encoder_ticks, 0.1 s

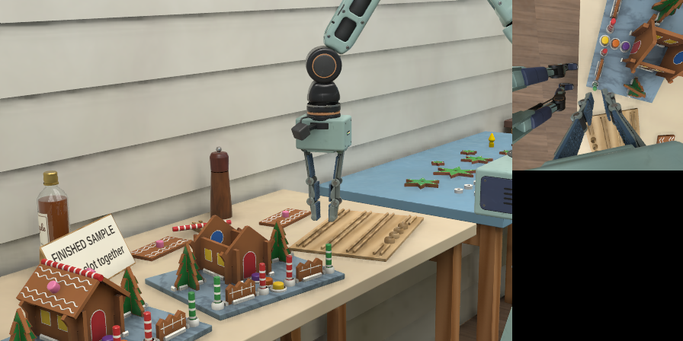R joints -5 30 19 121 -18 31 -71, 409 146 139, 0 0 -100, 95 31 0, 21. Torso joints 450. Base. Camera -427 1387 549, 61 -76 -22, -78 -62 -3
1993,2392,2263,3427,1839,2405,1243,21,450,0,0,2048

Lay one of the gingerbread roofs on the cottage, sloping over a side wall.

1992,2394,2263,3424,1839,2407,1243,21,450,36,6,2047
